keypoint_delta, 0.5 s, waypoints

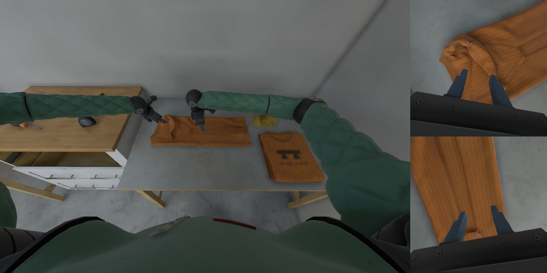R -11 633 555, 19 98 0, 0 0 -100, 48. L -278 636 608, 28 89 36, 77 2 -64, 44. Base. Head 0 53. Camera 1554, 0 80 60, 100 0 0

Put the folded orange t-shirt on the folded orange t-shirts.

R356506480516496504515496495 L476496575491509440523509478 B500500500 E500500
